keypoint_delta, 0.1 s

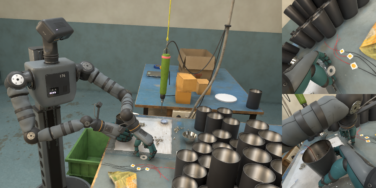R -67 684 1192, 45 53 72, 85 1 -53, 96, tips 15 -12 123, 21 105 124, 4 106 125, -13 106 122, -28 104 103. L 46 727 1024, 0 100 0, -94 0 34, 46, tips 15 -16 124, 24 -77 125, 6 -78 125, -10 -40 66, -21 -39 60. Camera 739, 2 37 93, 100 -4 0

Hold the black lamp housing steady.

R500500500504500497496500502t500504501i500495501m500499500r500495500l500496502 L501502500508500497490500503t500495500i500505500m500504500r500500500l500500500
